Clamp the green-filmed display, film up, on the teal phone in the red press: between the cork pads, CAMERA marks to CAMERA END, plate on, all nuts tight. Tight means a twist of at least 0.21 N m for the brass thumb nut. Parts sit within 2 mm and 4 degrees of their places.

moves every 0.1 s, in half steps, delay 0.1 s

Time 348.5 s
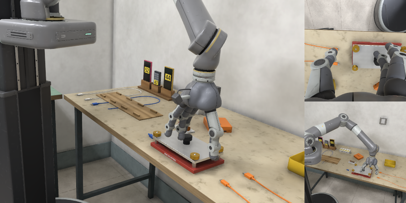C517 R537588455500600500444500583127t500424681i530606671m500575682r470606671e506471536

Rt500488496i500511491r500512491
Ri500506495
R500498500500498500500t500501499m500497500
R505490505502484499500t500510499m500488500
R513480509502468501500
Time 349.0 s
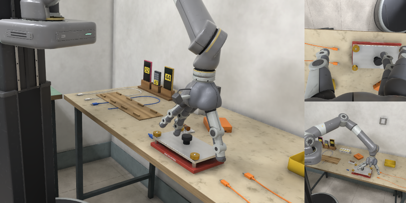C517 R537588455500600500442500581152t500410677i530624657m500588678r470625657e506471536

R520480513503448503500t500510499m500490499
R526486520505432505500t500508499m500490499
R530492521505420505500t500508500m500489500
R533496524505414505500t500507500m500488500
R534496526504412507500t500507500m500488500
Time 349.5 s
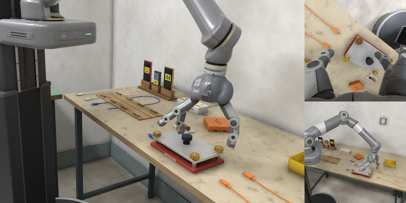C517 R544584460495600503406495533121t500425676i530625657m500569678r470625657e505464532

R534500526502412508500t500507500m500488500
R534504526502412508500t500507499m500488500
R534506526500412508500t500508499m500488500
R532508525500418506500t500509499m500488500
R527514522499430504500t500509500m500488500e503512512
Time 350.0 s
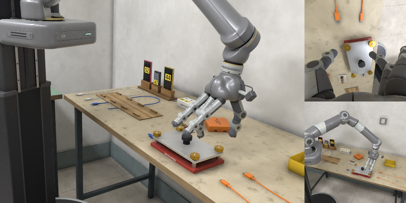C517 R553585467487599497414487450093t500435676i530625657m500551678r470625657e505463530

R521522515497448503500t500510500m500488500e506520513
R513528511499466502500t500510500m500488500
R506520507500482500500t500510500m500488500
Rt500511500m500495500
Rt500512500m500495500
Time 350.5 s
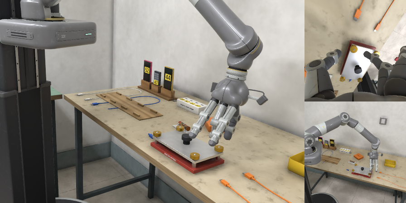C517 R557590470487599491439484422063t500447676i530625657m500534678r470625657e505467531

Rt500512500m500496500
Rt500512500
Rt500512500
Rt500501500i500499501m500496500r500499501
Rt500503499i500496504m500492498r500497502
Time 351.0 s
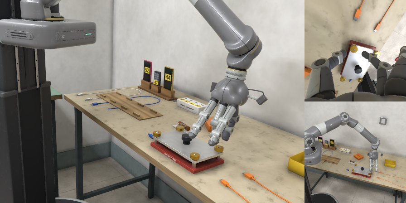C517 R557590470487599491439485422043t500464676i530625657m500530678r470625657e505467532

Rt500504500i500500501m500501500r500499500
Rt500504499i500499500m500498499r500499500
Rt500507499i500498502m500494498r500496504
R500502500501496502500t500500501i500502498m500501500r500502499
R500506500501490502500t500501501m500504501
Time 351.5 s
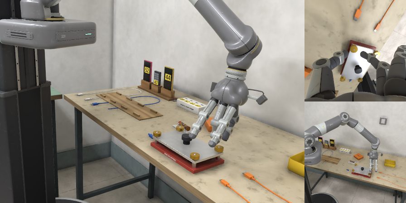C517 R557590470487599491439485422032t500468675i530620661m500523676r470622659e505467532

R499508498502484501500t500500501
R498510499502480501500i500504496m500504501
R499516498502484501500i500504496
R500526500501492502500
R500528500500496500500i500503497
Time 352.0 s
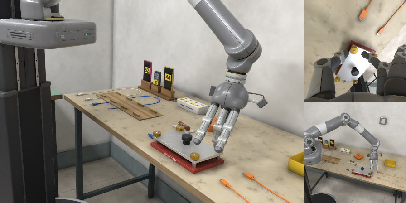C517 R557593470486599491451485414038t500468676i530622660m500529678r470624657e506468530

R498524501
R500514500
R500506500
Ri500503497
hold
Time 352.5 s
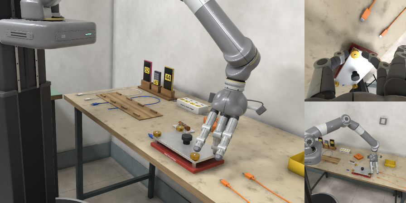C517 R557598470487599490452485414038t500468676i530621661m500529678r470624657e507471529

Rt500501500i500504496
Rt500509500m500491500
Rt500512500m500489500
Rt500512500m500488500
Rt500504498i500504496m500495498
Rt500511495i500501499m500483493r500497503
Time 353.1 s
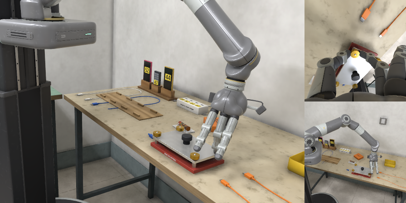C517 R557598470487599490452485414024t500475677i530620661m500522679r470624657e507471529

Rt500520490i500498502m500469484r500494505
Rt500525488i500495504m500464481r500491508
Rt500524489i500494505m500465482r500492506
R500498500500506500500t500526489i500493505m500463482r500492506
R500498500498516499500t500525489i500494504r500492506
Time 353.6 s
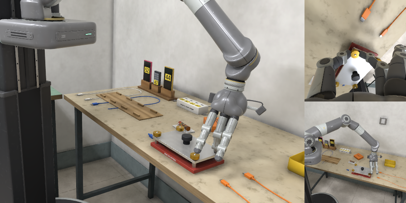C517 R557598470487599491451485414020t500477675i530614666m500520677r470615665e507471529

R500498500497522497500r500492505
R500498500497524497500r500492505
R499498498498524499500i500502498r500496503
R499498498498524499500r500494503
R500498500496522499500r500496502
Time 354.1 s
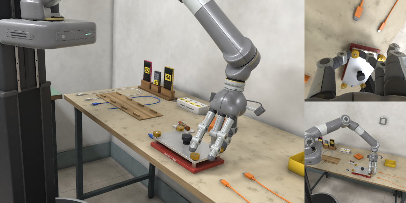C517 R557598470487599491434484427020t500477675i530603673m500520677r470606671e507472530

R500498500495522497500i500505497r500501499
R500498500497524497500
R499498498498524499500
R499498498498522499500
R500498500495522497500
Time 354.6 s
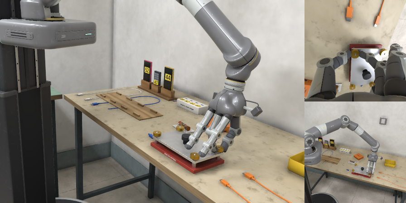C517 R557598470486599491419484443020t500477675i530607671m500520677r470602674e507474532

R500498500498518499500
hold
hold
Rt500518493m500473488r500504498
Rt500505498m500492497r500501499
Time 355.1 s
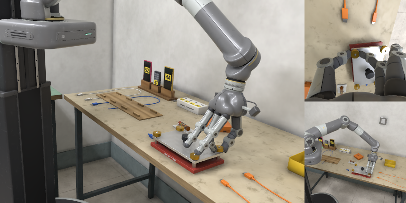C517 R557598470486599491414484451020t500477675i530608671m500520677r470602674e507475533

Rt500499500m500501500r500499500
Rt500498500m500502500r500499501
Rt500497500m500503500
Rt500496500i500501499m500504500r500502499
R498500501t500494500i500508494m500506500r500511493
Ri500511492r500516489
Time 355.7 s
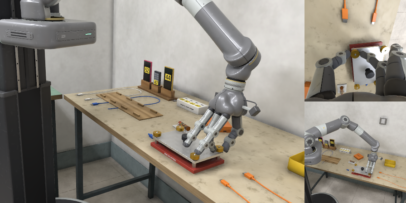C517 R557598470486599491414484452028t500473675i530608671m500525678r470603673e507475533

Ri500511492
R500500500i500507495r500509492
Ri500509492r500509492
Ri500505495r500509492
R500500500500496500500i500506494r500508493
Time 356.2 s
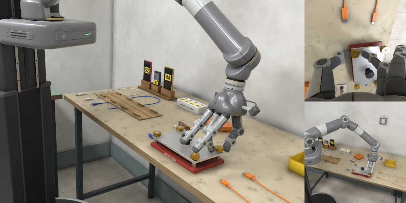C517 R557598470486599491414484452038t500468675i530618663m500529678r470617664e507475533

R500500500502478501500i500504496
R500500500505462503500r500505496
R499500498505456505500r500505496
R500500500505454505500r500503497
R502500499507454504500
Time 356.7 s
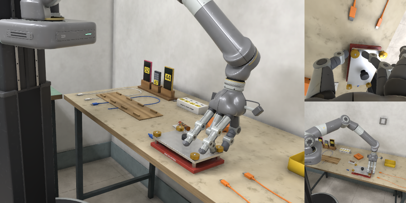C517 R557598470486599491429484432038t500468675i530624657m500529678r470624658e507473531

R500498500505458505500
R499500498503476503500r500503497
hold
hold
hold
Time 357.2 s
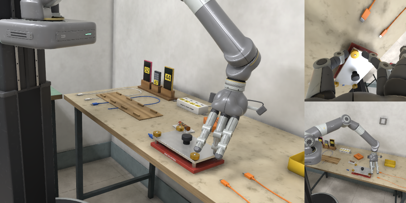C517 R557598470486599490452485414038t500468675i530624657m500529678r470622659e507471528

Rt500504500m500496500r500503498
Rt500511500m500489500
Rm500489500
Rt500504500m500497500
R498500501t500505498i500498502m500491497r500498502
Rt500515494i500496504m500476490r500493506
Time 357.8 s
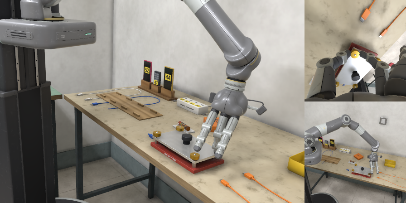C517 R557598470486599490452485414024t500475676i530624657m500522678r470624657e507471528

Rt500524489i500493506m500464481
Rt500524489i500492506m500465481r500492506
R500500500500502500500t500526489i500492506m500463481r500492506
R500498500499510498500i500492506r500492506
R500498500497520497500i500492505r500492505
